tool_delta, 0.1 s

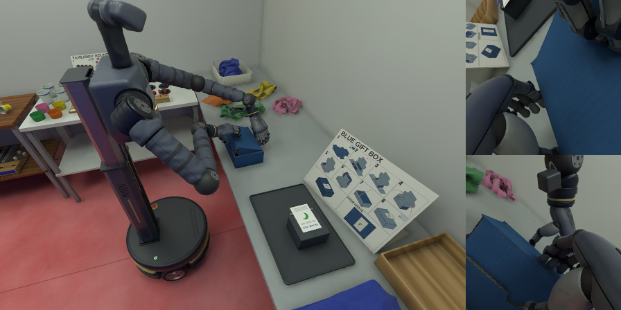R -21 745 980, 37 90 23, 76 -43 48, 54, tips 15 13 124, 21 82 125, 4 81 125, -13 81 122, -27 84 109. L 128 796 1029, 16 98 6, -34 0 94, 56, tips 15 -12 125, 21 -83 126, 4 -82 126, -12 -84 122, -27 -85 109. Base. Camera 867, -1 66 75, 100 2 0

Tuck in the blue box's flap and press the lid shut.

R503483512507500499505t500496500i500503500m500504500r500504500l500503500 L500500500500500500501t500500500i501500500m500500500r500500500l500500500 B500500500
